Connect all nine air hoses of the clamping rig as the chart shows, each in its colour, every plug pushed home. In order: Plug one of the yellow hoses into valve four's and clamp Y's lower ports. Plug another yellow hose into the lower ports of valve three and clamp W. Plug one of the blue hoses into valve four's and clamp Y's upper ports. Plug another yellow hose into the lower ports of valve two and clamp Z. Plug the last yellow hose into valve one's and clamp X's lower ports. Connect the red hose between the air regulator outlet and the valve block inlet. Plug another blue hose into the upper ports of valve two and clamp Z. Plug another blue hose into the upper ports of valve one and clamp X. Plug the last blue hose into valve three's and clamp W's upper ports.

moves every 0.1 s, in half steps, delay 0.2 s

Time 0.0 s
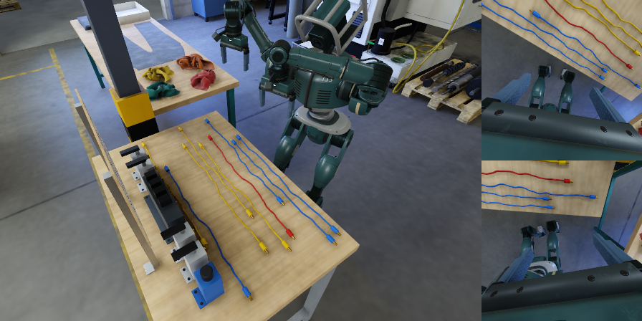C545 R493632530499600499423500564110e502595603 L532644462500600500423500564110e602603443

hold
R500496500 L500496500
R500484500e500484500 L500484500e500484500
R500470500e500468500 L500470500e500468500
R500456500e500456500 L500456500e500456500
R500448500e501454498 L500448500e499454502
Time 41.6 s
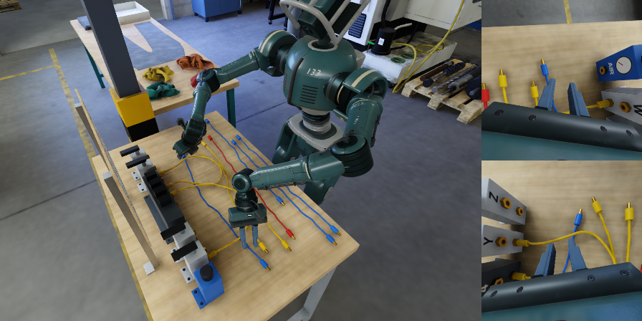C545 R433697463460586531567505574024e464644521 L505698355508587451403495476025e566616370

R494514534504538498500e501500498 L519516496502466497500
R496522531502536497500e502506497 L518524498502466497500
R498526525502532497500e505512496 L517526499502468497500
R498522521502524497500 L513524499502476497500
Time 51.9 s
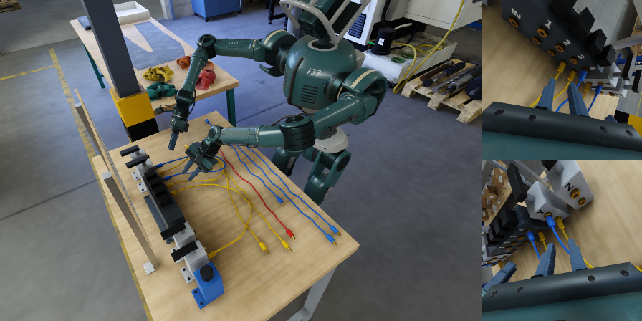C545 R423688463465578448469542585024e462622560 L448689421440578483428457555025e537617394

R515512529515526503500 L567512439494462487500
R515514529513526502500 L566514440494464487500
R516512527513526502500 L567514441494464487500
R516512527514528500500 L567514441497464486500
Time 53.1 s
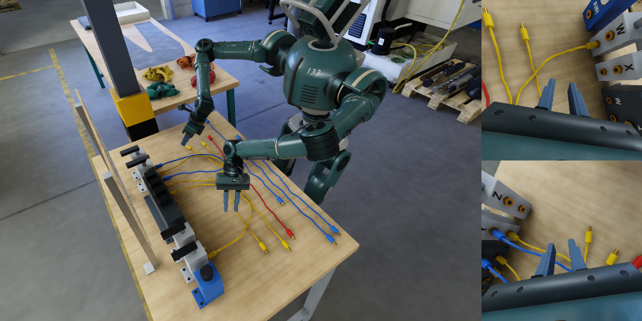C545 R433695481448585500524515596024e460624553 L491696386494586448402485485025e549614382

R518520527513526494500 L565520449504464486500
R518526527513526494500 L561526454503466488500
R516528523511524495500 L558530459505468489500
R512524518508518496500 L541524470504476493500
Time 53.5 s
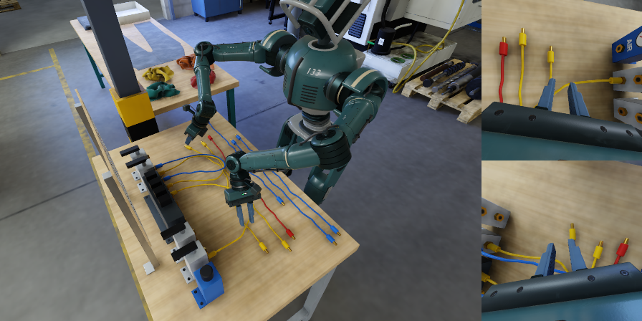C545 R437699487453586517542506591024e460626549 L505700375516587453409494460025e555616377

R509518511505512496500e498502484 L527516482503484495500
R503508507e499496494 L513508492
hold
hold
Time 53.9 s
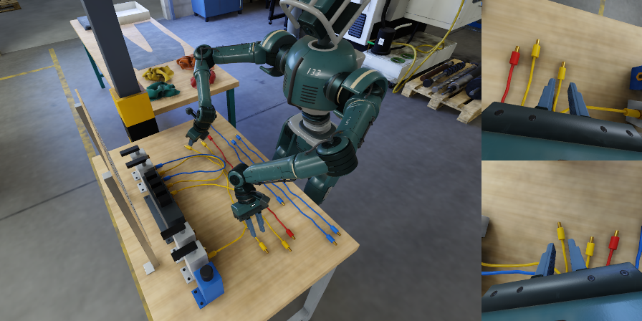C545 R440704490457587526553500585024e459628545 L513705370527587458416500446025e559619374

hold
R496508502 L501508496500498500500
R489518505500502500500 L504516491
R483532508 L507528486
R480538508500502500500 L510538481
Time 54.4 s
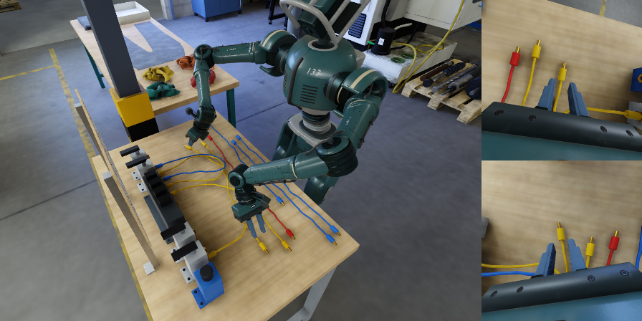C545 R439704490458587526553500585024e459628545 L513705370527587459416500445025e559620374

R481538511 L510538481500498500500
R482532510 L510532485
R488524507 L507522490
R492514504 L505514492
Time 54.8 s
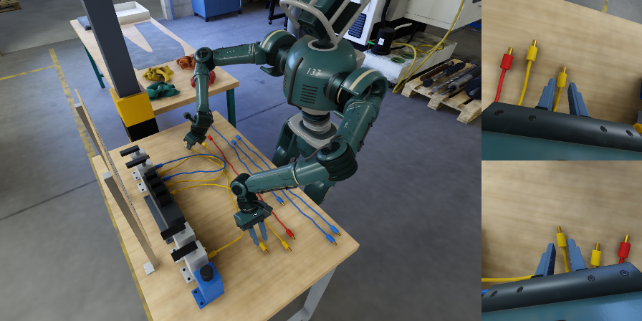C545 R435712493458587527554500584024e460632545 L515713366528587459417500444025e560625374

R496506502 L503508495
hold
hold
R500500500500500500475 L499500502500500500475
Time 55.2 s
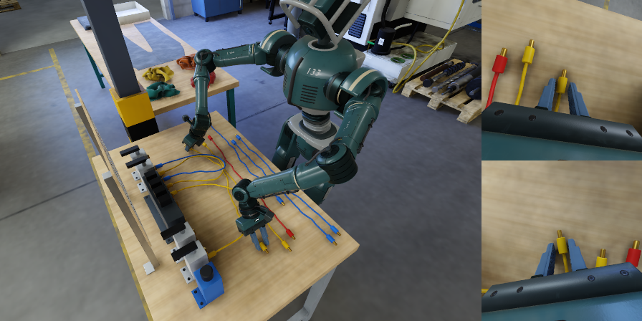C545 R434715493458587527554500584024e460633545 L516716364528587459417500444025e560626373

hold
L500500500
hold
hold
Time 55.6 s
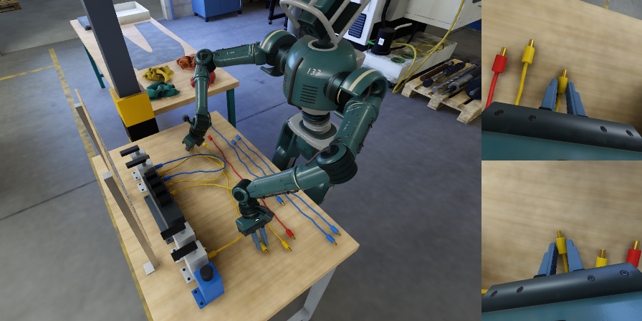C545 R433715493458587527554500584014e460633545 L516716364528587459417500444015e560626374

hold
R505486503 L505486503499502502500
R511470509500498500500 L513468506499504502500
R524450518499494502500e502488516 L528450511499510502500e530456484
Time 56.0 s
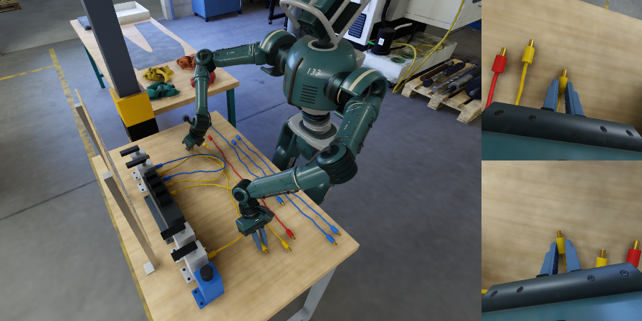C545 R434715493458587527554500584013e460633545 L516716364528587459417500444014e560626373

R538440530499490502500e506468557 L543438521498514499500
R553440540497486501500e513466568 L562440536500520500500e568464473
R563450546497482501500e518472571 L574450544499524502500e579484471
R568460545497480501500e521482569 L576460548498526503500e576486476
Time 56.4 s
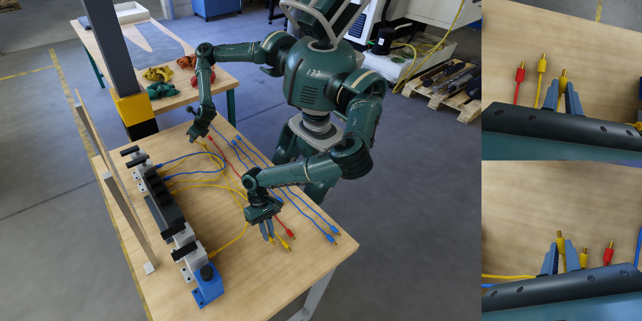C545 R440704498456586524549501587013e460628552 L523705368523587456412499452014e566618370

R565464540497480501500 L568464550498528503500
R543470526497478501500 L537468549499530502500
R516474505496476502500 L497472544499532502500
R487478484494474501500 L453476539499534504500
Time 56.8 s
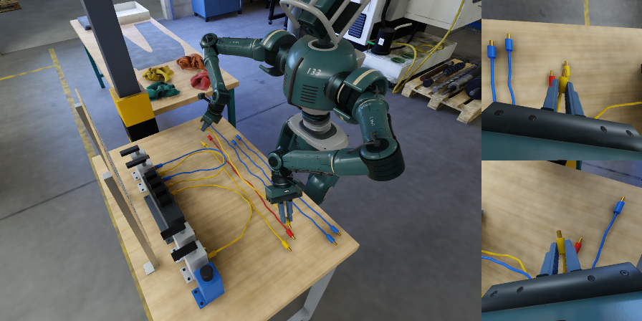C545 R453696507452586515536504593013e465624567 L538696379511587451405495471014e582614365

R468478469494472501500 L424480536499538504500
R459480464494472501500 L410480534499538504500
R458480463494472501500 L408478535501538506500
R458480463493472500500 L410478534501538506500
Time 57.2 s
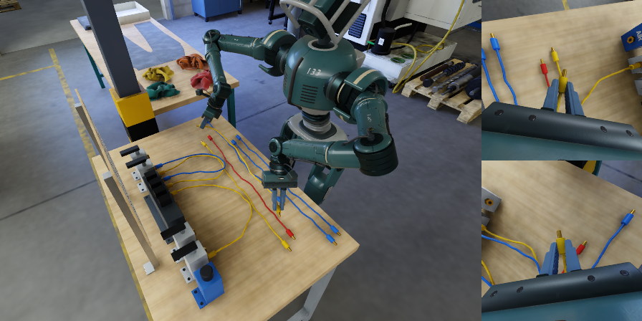C545 R449690502449586501514508599013e468621573 L525691387494586450400492500014e575610367

R459478461493472500500 L409480536501540506500
R459484461496474499500 L408484538501538506500e457486522
R457490460496474499500e496490492 L406490537501538506500
R451502458493472500500e494494487 L401502538502538504500
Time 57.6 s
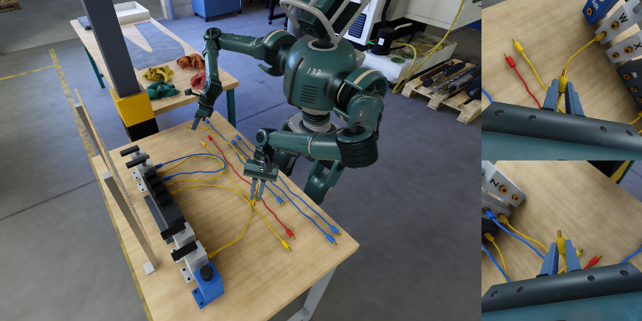C545 R440686494451586488495511599013e468620574 L505687395477586454404489527014e565608372

R448512459493474500500 L399514537504536505500
R445522457496474499500 L394522538504536505500
R446524455496474499500 L392524537504536505500
R448526456494474498500 L395526536504536505500
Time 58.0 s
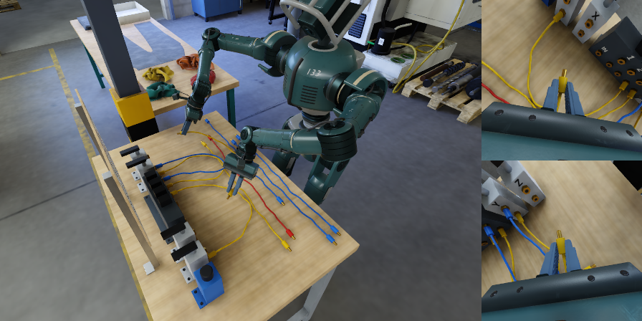C545 R431688486454586477478514596013e467619571 L487688401465586463414486548014e557609376

R445524457494474498500 L395528536504536505500
R446526458494476498500 L396528537502534504500
R446528458496476499500 L398528536502534504500
R453534462496478499500 L410532527504530505500
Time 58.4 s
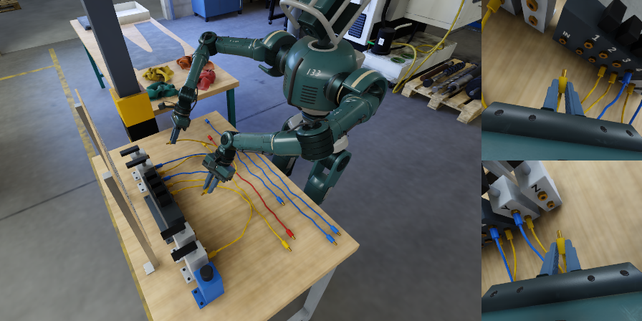C545 R419693477461585466460518590013e464621564 L464693409455586475429482568014e547615384

R457538467496482499500 L426542518505524503500
R466548475498490499500e491524456 L449550505502514501500
R473552482500496500500e493524457 L467552495500508500500
R483542489 L482544491
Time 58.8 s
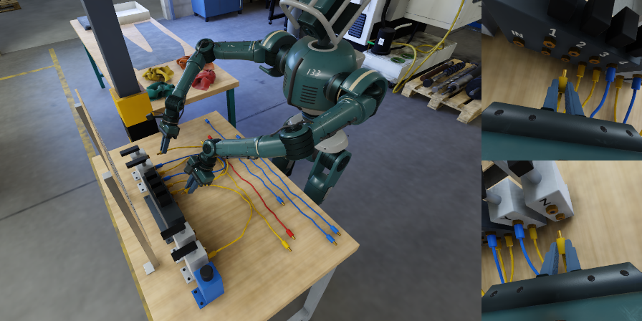C545 R409701469467585458448521583013e461625555 L446701414449585487444479581014e538624393

R492528495 L491532492
R497512498500498500500 L496514495
hold
R500500500500500500500
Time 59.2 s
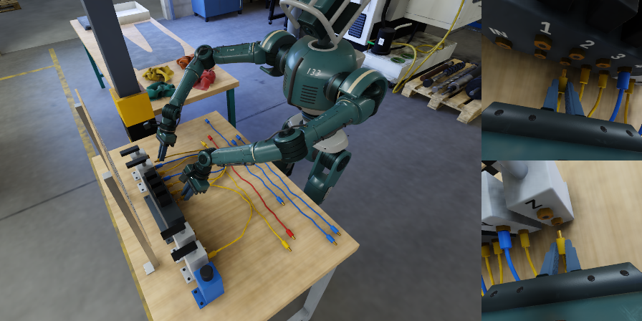C545 R406708467468585458447521582013e460629548 L442709413449585488446479582014e535631398

hold
hold
R494498494 L496502495499500502500
R485498490499498502500 L489504491498500503500
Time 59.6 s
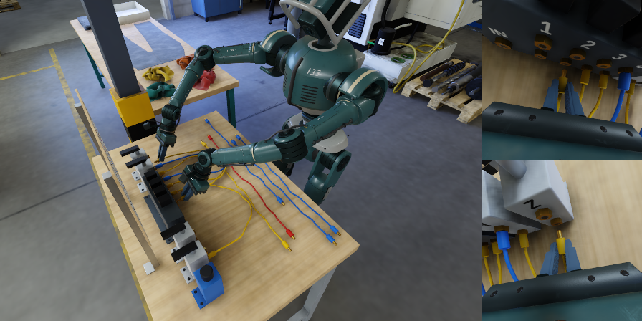C545 R406709467468585458446521582013e460630548 L442709412449585488446479582014e535631398

R480500487 L484504487
R478500486 L480502487
R477500485 L477498485
R472500481 L470500480
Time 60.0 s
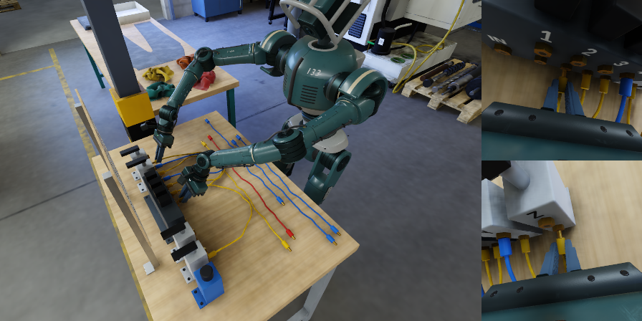C545 R403709465468585457446521581013e460631545 L440709411448584487447479582014e534633399

R470500480 L469502477
R472500481 L474502481
R472500481 L474502481
R480500487
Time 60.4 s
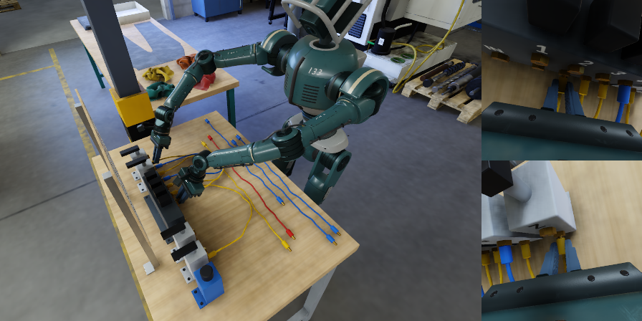C545 R401708463470585458446521581013e460633541 L437709409449585488447480582014e533635403

R488500492 L488502492
R498500499 L498502499
R502500501 L503502499499500504500
R505498503 L506502502
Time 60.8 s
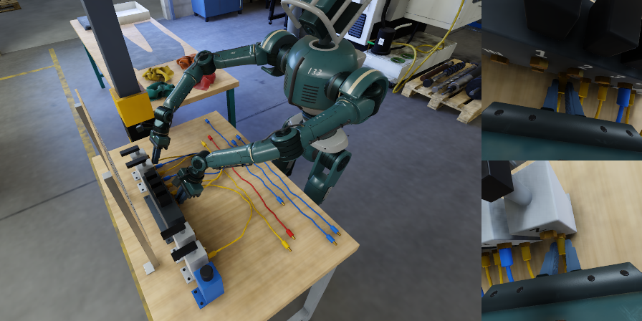C545 R401708463469585458446521581013e459633540 L437709409449585487446480582014e532635403

L506500502
hold
hold
R503498502500500500511 L504500501500500500511
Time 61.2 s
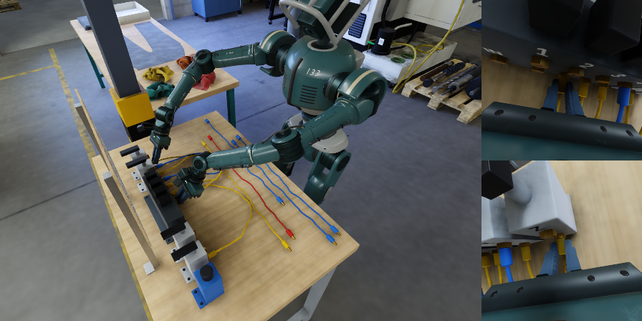C545 R401709463468584457446521581013e459632542 L437709409447584487447479582014e533634401

R502498501
R500498500 L503500499
R498498499 L498498499
R506490506 L508488503
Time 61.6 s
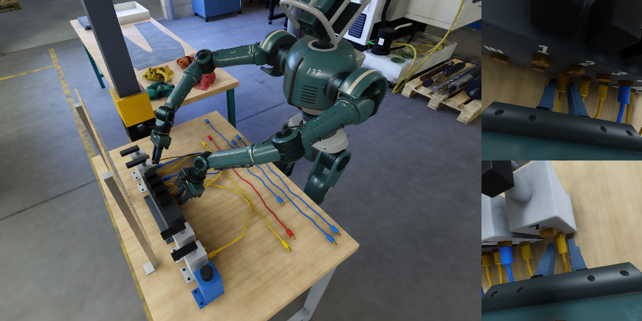C545 R401708463468584457446521581024e459632542 L438709409447584487447479582025e534634401

R516472515500502500500 L523472505498496499500
R527454528502510501500 L541452503498490499500
R536442533502518501500 L554442502498482499500
R541444532504528501500 L563440496498472496500e521436464
